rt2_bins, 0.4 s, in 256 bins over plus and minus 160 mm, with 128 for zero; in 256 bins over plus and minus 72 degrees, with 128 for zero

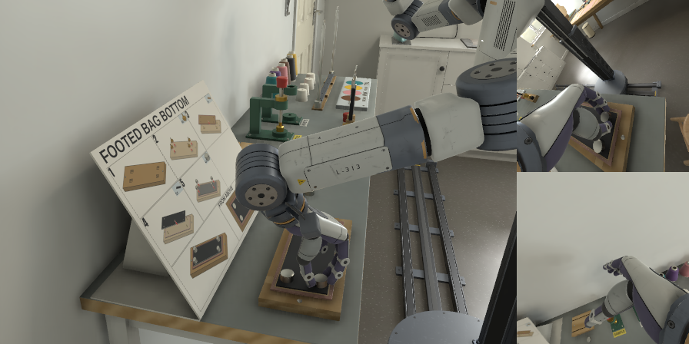R 544 -362 459, 49 66 -57, 75 -65 -11, 96, tips 15 -12 123, 21 106 124, 4 106 125, -13 107 122, -28 104 102. L 505 433 43, 0 0 -100, 87 50 0, 19, tips 15 -30 124, 24 -62 125, 7 -65 126, -10 -43 57, -22 -42 51. Base. Camera 576 1036 515, 5 -90 -43, -100 -6 2

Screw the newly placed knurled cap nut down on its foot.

0 128 128 128 128 128 128 0 128 128 128 128 128 128 128 128 128 128 128 128 128 128 128 128 128 128 128 128 215 193 128 128 128 128 127 128 128 127 128 128 128 128 128 128 128 128 128 128
